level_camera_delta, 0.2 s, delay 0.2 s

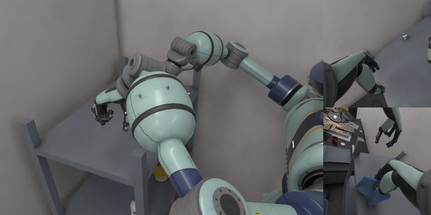R -2 437 689, 6 100 2, -87 6 -50, 0, tips 16 43 122, 23 56 125, 5 54 123, -10 43 56. L -128 388 552, -5 100 3, 91 5 -42, 53, tips 15 -13 125, 24 -80 125, 6 -81 125, -10 -40 66. Camera 911, 0 52 85, 100 0 0

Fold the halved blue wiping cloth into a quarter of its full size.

R520491508503535497500t502520491i498488496m500491495r500500500 L500500500500500500501t500500500i500500500m500500500r500500500
